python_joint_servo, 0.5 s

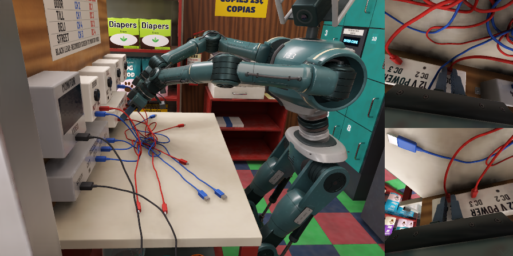R joints 102 28 -120 69 -100 46 -128, 694 -206 89, 58 -1 -81, 2 100 0, 11. L joints 94 -4 -113 50 -111 52 -112, 697 -27 85, 66 -2 -75, 1 100 -1, 11. Torso joints 401. Base. Camera 516 964 456, -8 -92 -38, -100 7 4
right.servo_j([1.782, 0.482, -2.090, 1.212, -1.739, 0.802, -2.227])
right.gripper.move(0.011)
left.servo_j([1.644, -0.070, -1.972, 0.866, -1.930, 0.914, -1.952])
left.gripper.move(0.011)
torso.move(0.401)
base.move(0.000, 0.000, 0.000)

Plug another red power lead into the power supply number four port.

right.servo_j([1.784, 0.484, -2.091, 1.216, -1.740, 0.804, -2.225])
right.gripper.move(0.028)
left.servo_j([1.646, -0.070, -1.972, 0.869, -1.929, 0.916, -1.950])
left.gripper.move(0.026)
